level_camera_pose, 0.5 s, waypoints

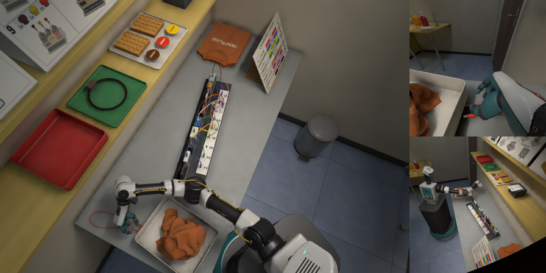R -308 1291 172, 44 82 -36, -62 -1 -78, 15, tips 15 26 124, 15 68 126, 7 43 74, -10 40 66, -21 39 60. Base. Camera 1352, 2 89 45, 100 -2 0
R423823293544582464438499422015t500500500i500500500m500500500r500500500l500500500 B500500500

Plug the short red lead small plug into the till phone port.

R423823293544582464438499422000t501509498i501489497m500500498r500500498l500500498 B500501500
